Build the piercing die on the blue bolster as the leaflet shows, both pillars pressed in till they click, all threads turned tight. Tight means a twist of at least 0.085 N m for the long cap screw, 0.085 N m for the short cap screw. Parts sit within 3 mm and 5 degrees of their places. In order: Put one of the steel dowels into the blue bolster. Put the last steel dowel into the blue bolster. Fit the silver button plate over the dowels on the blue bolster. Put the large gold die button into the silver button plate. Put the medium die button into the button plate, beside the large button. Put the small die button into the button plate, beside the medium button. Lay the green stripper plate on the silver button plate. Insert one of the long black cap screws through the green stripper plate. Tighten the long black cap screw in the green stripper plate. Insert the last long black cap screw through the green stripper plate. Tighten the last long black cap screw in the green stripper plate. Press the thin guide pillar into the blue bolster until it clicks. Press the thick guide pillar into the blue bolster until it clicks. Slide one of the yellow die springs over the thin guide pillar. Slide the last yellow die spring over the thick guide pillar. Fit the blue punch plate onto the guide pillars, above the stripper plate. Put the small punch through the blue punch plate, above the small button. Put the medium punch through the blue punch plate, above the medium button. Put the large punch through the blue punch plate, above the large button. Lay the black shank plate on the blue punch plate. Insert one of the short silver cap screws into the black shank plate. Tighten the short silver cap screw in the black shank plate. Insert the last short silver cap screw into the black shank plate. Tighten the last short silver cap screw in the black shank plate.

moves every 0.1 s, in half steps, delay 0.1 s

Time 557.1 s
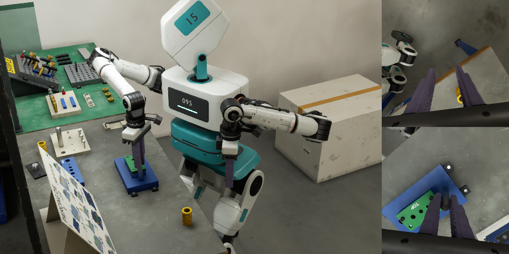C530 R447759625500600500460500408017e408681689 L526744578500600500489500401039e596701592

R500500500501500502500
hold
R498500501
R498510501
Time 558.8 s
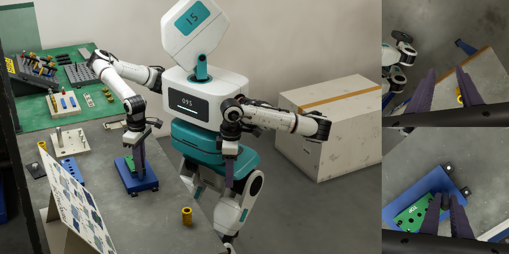C530 R447762625500600500460500408017e408682688 L526744578500600500489500401039e596702592

hold
hold
R498492501500500500511
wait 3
R500498500
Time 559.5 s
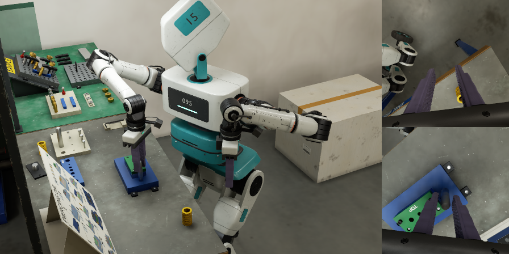C530 R447761625500600500460500408028e408682689 L526744578500600500489500401039e596701592

hold
hold
hold
R500488500
R500472500
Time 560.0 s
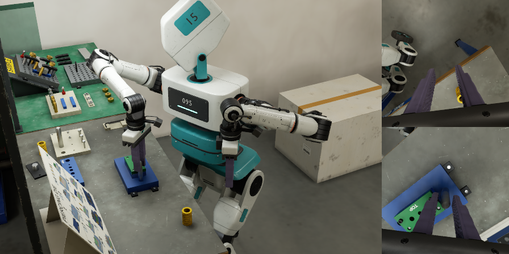C530 R447761625500600500460500408028e408682689 L526744578500600500489500401039e596701592

R500462500e510480508
R498458501500500500508
R485446510501498502500
R467438522500496500500
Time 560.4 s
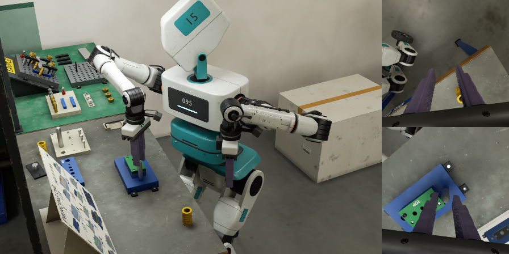C530 R446754625500600500460500408028e409678690 L526744578500600500489500401039e596701592

R442452542500492500500
R424474556500490500500
R416492562502490499500e455510576
R413498564503490501500
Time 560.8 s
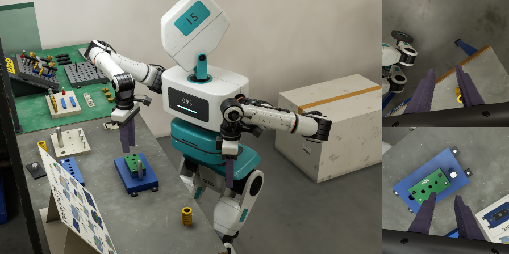C530 R435744634500600499465499406036e403677702 L526744578500600500489500401039e596701592

R414500563501490502500
R414500563501490502500
R413500561503488501500
R412500562503488501500e479526572
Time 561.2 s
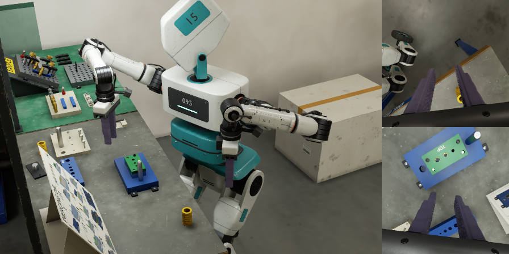C530 R416743647500600499473499404036e394682719 L526744578500600500489500401039e596701592

R413500564500490500500e483526572
R414498563501490502500e487528567
R413500561501490502500e490530557
R413500561501490502500e494530555
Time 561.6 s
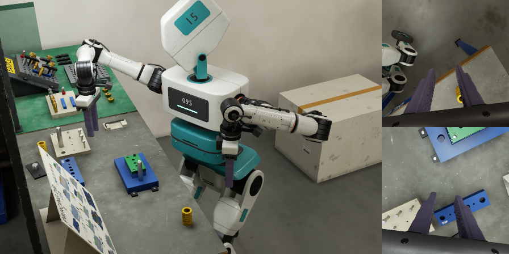C530 R397743661500600500481500402036e390689735 L526744578500600500489500401039e596701592

R414498563501490502500e496528551
R414498563501490502500e499526544
R413500561501490502500e500524539
R413502561501490502500e501522533
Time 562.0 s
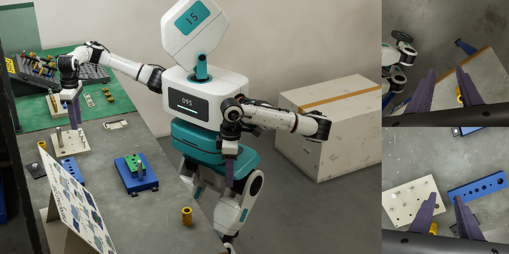C530 R378743675500600499489499401036e389695747 L526744578500600500489500401039e596701592

R415508560501490502500e502520528
R420514557501490502500
R443526541501492502500
R467532522501496502500
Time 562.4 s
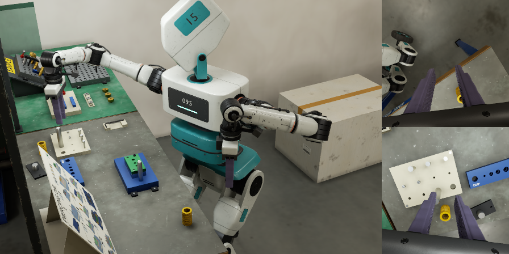C530 R360745688500600499497499400036e389700753 L526744578500600500489500401039e596702592

R486522507
hold
R500500500
hold
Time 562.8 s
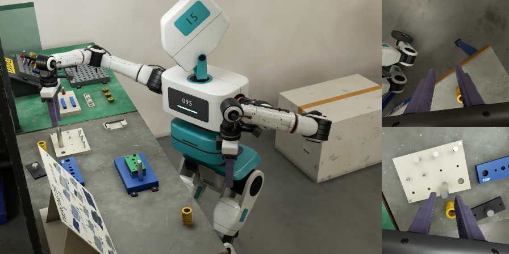C530 R355749691500600500498500400036e389703755 L526744578500600500489500401039e596701592

R500502500
R500518500
R501538502
R499546503
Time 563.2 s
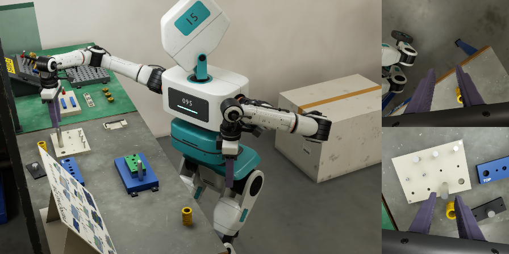C530 R355752691500600500498500400036e389703755 L526744578500600500489500401039e596701592

R499546503
R500544500
R502538499
R500522500
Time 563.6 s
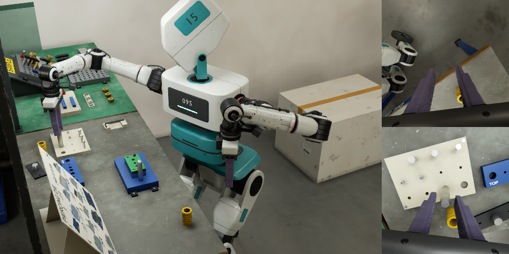C530 R355762691500600500498500400036e389707757 L526744578500600500489500401039e596701592

hold
R500500500
R500500500500500500464
hold
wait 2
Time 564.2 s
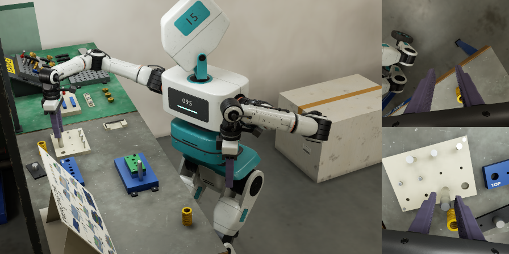C530 R355764691500600500498500400035e389708758 L526744578500600500489500401039e596701592

hold
hold
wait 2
R500484500
R500470500
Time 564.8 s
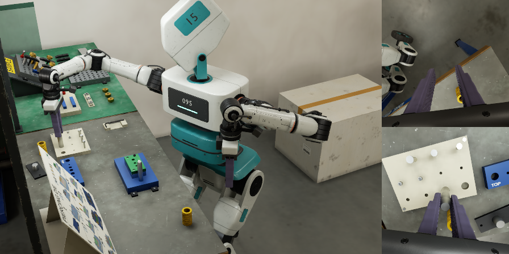C530 R355764692500600500498500400019e389708758 L526744578500600500489500401039e596701592

R502458499
R503454498e502478492
R520448491
R542448484
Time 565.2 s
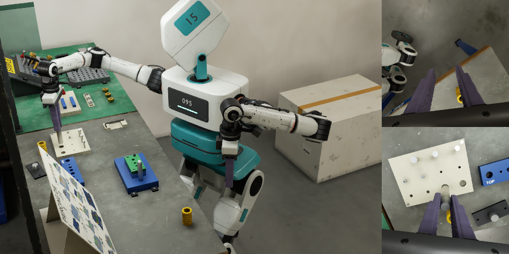C530 R356755691500600500498500400019e389705757 L526744578500600500489500401039e596701592

R566464472
R583486466
R591498463
R593502463e500484490
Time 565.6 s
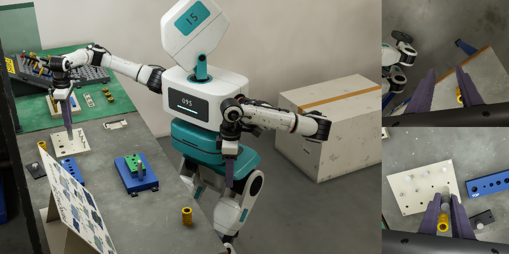C530 R371749685499600500498500400019e389702755 L526744578500600500489500401039e596701592

R593502463e500478483
R593500463e499478474
R592502462e499476470
R592502462
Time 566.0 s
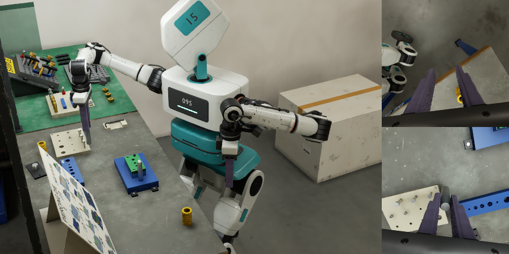C530 R391749677499600500498500400019e389698751 L526744578500600500489500401039e596701592

R592500462
R593502463
R592502462e507464447
R592502462e511460442
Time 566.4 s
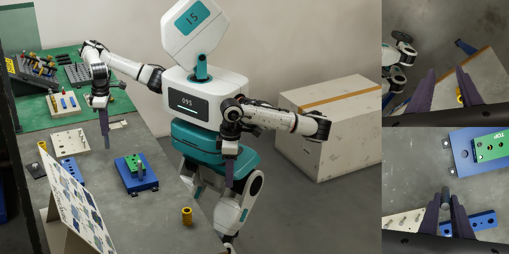C530 R412750669499600501498500400019e389692741 L526744578500600500489500401039e596701592

R591510463e513466438
R583520466e513474438
R558528475
R532530486
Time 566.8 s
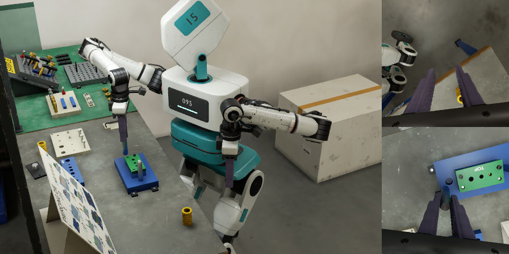C530 R430753662499600501498501400019e392684728 L526744578500600500489500401039e596701592

R513520494
hold
R500498500
hold
hold
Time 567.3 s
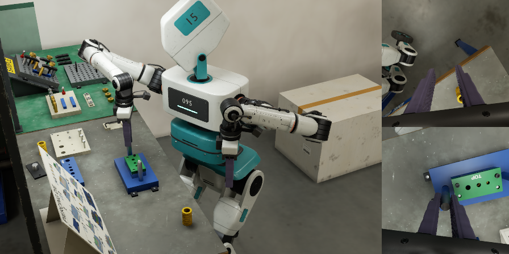C530 R432757660500600500498500400019e392684724 L526744578500600500489500401039e596701592

hold
R500502500
R499506498
R499508498
R500508500
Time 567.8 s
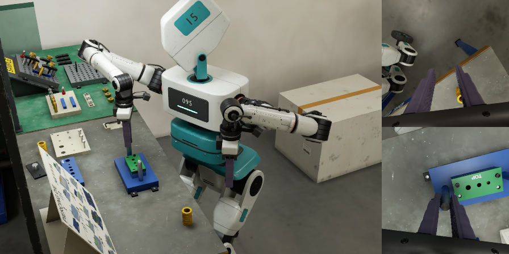C530 R432758660500600500498500400019e392685723 L526744578500600500489500401039e596701592

hold
hold
hold
hold
R500510500
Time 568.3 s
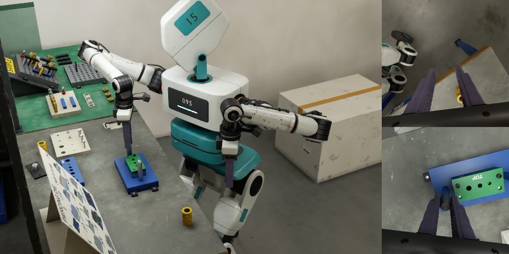C530 R432759660500600500498500400019e392685723 L526744578500600500489500401039e596701592

R500522500
R500522500
R500518500
R500516500
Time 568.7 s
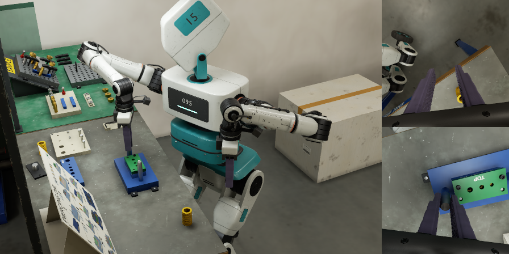C530 R432762660500600500498500400019e391687723 L526744578500600500489500401039e596701592

R500522500
R498522501
hold
hold
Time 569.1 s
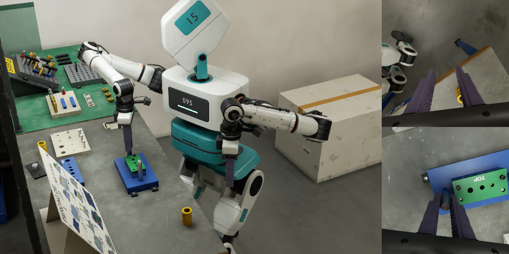C530 R432763660499600500498500400019e391687722 L526744578500600499489499401039e596701592

R500506500
R500494500e502492503
R500490500e502492503
Re501494502
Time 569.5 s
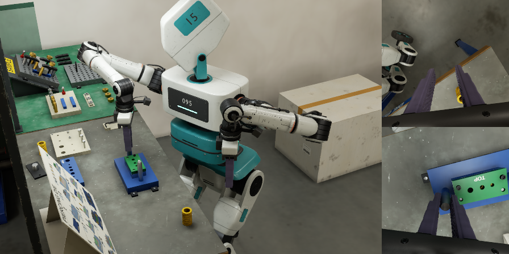C530 R432763660499600500498500400019e391686723 L526744578500600500489500401039e596702592

hold
hold
R500492500500498500511
hold
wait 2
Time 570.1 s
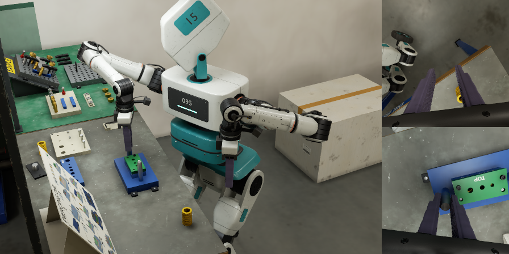C530 R432763660499600500498500400019e391686723 L526744578500600500489500401039e596701592

hold
R501498502502500499500
hold
hold
